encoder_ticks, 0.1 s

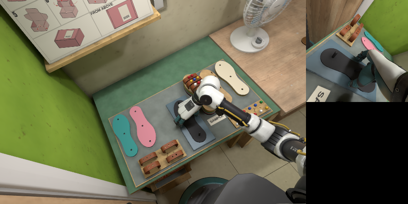R joints 6 25 110 56 -90 -53, 414 -247 41, 4 -2 -100, 39 92 0, 78, tips 15 0 125, 24 93 126, 6 94 125, -10 41 64, -22 39 59. Torso joints 451. Base. Camera 199 36 896, 42 -26 -87, -75 -64 -17
2118,2333,3295,2691,1021,1449,78,15,0,125,24,93,126,6,94,125,-10,41,64,-22,39,59,451,0,0,2048

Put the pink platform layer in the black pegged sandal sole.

2128,2341,3280,2714,1013,1456,78,15,0,125,24,94,125,6,94,125,-10,41,65,-21,39,58,451,0,0,2048
